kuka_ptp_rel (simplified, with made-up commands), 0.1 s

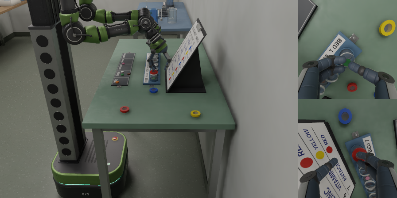R joints -20 -5 101 -27 -62 -138, 487 -125 89, 5 -2 -100, -96 28 -5, 47, tips 0 -32 145, 12 32 147, -12 31 147. L joints 2 -11 103 -27 -56 -138, 455 280 62, 5 3 -100, 81 58 6, 5, tips 0 11 129, 12 -11 131, -12 -12 131. Torso joints 795. Base. Camera 500 -1462 655, -5 87 -49, 100 4 -2

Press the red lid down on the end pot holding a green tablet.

R: PTP_REL {A1 -2.03, A2 -0.20, A3 1.33, A4 -0.04, A5 -1.27, A6 -0.06}
R: GRIP(66.0)
R: SET_thumb({thumb_x 0.0, thumb_y -9.0, thumb_z 0.0})
R: SET_index({index_x 0.0, index_y 8.0, index_z 0.0})
R: SET_middle({middle_x 0.0, middle_y 9.0, middle_z 0.0})
L: GRIP(0.0)
